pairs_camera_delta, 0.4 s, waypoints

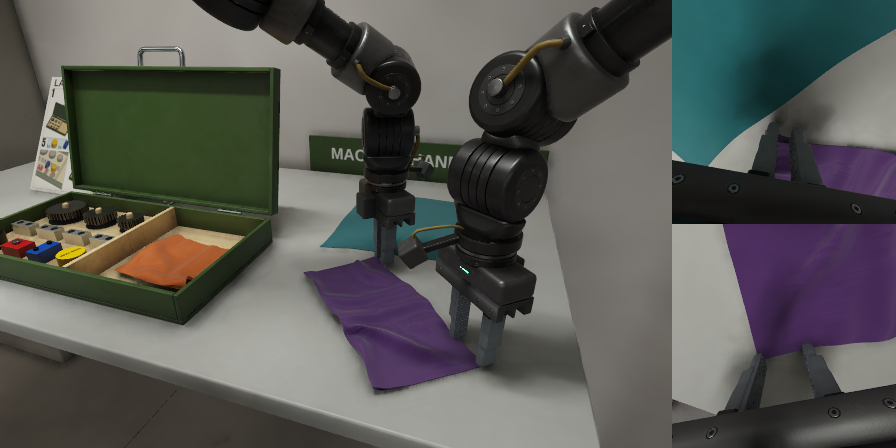R 166 142 515, 2 90 43, -36 -39 85, 42. L 82 50 719, 2 91 42, 36 39 -85, 14. Base. Camera 367, -2 -91 -42

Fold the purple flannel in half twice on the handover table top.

R: position x=-12 y=-30 z=-7 rotation rx=+0.0 ry=+0.0 rz=-0.1 | L: position x=-21 y=-19 z=-26 rotation rx=+0.2 ry=+0.2 rz=-0.5 grip=+15 | base forward=+0 left=+0 turn_left=+0.0
